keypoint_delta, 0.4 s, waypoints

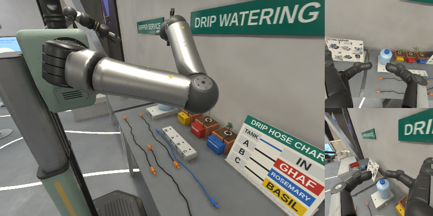R 34 21 899, 2 8 100, 100 9 -3, 28, tips 0 -24 129, 23 101 131, 0 22 130, -23 101 131. L -297 53 1162, 76 53 36, 44 -2 -90, 28, tips 0 24 129, 23 -102 129, 0 -22 131, -23 -102 129. Base. Camera 1452, -1 46 89, 100 3 0

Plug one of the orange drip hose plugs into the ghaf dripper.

R510552493521489504519527492t500499501i500502498m500500500r500502498 L500499498501500497497500505t500500500i500499499m500500500r500499499 B500500500
